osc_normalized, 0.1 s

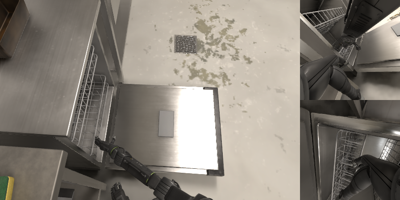R 636 -139 270, 69 -48 -54, 56 83 -1, 81, tips 13 -10 103, 18 89 104, 4 91 105, -11 90 102, -24 88 86. L 341 -40 306, 15 -13 -98, -98 10 -16, 81, tips 13 10 103, 18 -89 104, 3 -90 105, -11 -90 102, -24 -88 86. Camera 221 -118 1484, 32 -28 -90, -66 -75 0

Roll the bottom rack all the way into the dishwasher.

[0.008, 0.006, 0.004, -0.004, -0.005, 0.002, -1.00, 0.000, 0.000, 0.000, 0.000, 0.000, 0.000, 0.000, 0.000, 0.000, 0.000, 0.000, 0.000, 0.000, 0.000, 0.000, 0.000, 0.000, 0.000, 0.000, 0.000, 0.000, -1.00, 0.000, 0.000, 0.000, 0.000, 0.000, 0.000, 0.000, 0.000, 0.000, 0.000, 0.000, 0.000, 0.000, 0.000, 0.000]
